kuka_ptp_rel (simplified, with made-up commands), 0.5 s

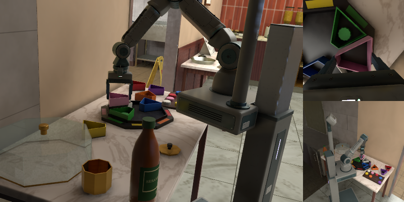R joints -9 49 34 106 -42 38 -77, 472 281 94, -1 0 -100, 57 82 0, 94. Torso joints 602. Base. Camera -608 1177 541, 66 -69 -31, -70 -71 8

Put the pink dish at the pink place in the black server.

PTP_REL {A1 -1.77, A2 2.26, A3 -2.43, A4 -0.15, A5 -2.03, A6 -2.28, A7 1.78}
GRIP(91.9)
